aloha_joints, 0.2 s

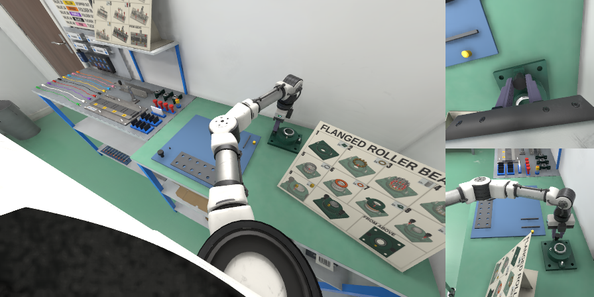R joints -35 85 80 65 -81 -97 -117, 886 37 922, 1 0 -100, 100 -4 1, 26. Torso joints 652. Base. Head 26 50. Camera 239 34 1439, 58 28 -77, 44 -90 0
[-0.613, 1.486, 1.397, 1.129, -1.416, -1.685, -2.034, 0.23, 0.652, 0.000, 0.000, 0.000, 0.451, 0.871]

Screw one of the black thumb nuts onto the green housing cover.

[-0.613, 1.493, 1.412, 1.126, -1.435, -1.677, -1.532, 0.16, 0.652, 0.000, 0.000, 0.000, 0.449, 0.871]
